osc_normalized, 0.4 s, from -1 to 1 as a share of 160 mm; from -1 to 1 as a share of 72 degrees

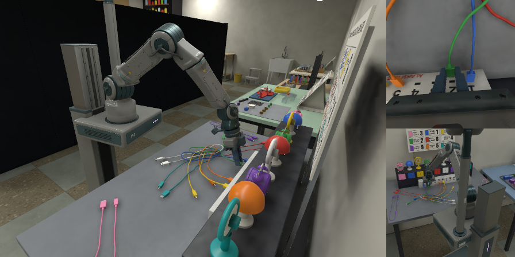R 667 0 45, 35 -8 -93, 21 98 0, 17. Camera 729 -751 526, -32 85 -42, 93 37 4

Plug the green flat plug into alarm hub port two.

[0.109, -0.020, -0.001, 0.004, -0.010, -0.008, 1.00]
